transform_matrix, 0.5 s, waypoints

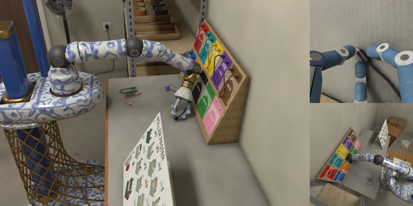R 587 -115 17, -40 -47 -79, 52 59 -62, 20, tips 0 -19 146, 16 8 146, -16 8 146. Base. Camera 326 -1332 963, 10 81 -57, 99 -13 -1
matrix: -0.753 0.520 -0.402 0.587 0.658 0.590 -0.469 -0.115 -0.007 -0.618 -0.786 0.017; gripper: 0.020; thumb: 0.000 -0.019 0.146; index: 0.016 0.008 0.146; middle: -0.016 0.008 0.146
base: 0.000 0.000 0.000

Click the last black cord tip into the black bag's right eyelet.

matrix: -0.754 0.520 -0.403 0.587 0.657 0.591 -0.467 -0.116 -0.005 -0.617 -0.787 0.013; gripper: 0.010; thumb: 0.000 -0.014 0.146; index: 0.006 0.003 0.145; middle: -0.005 0.003 0.145
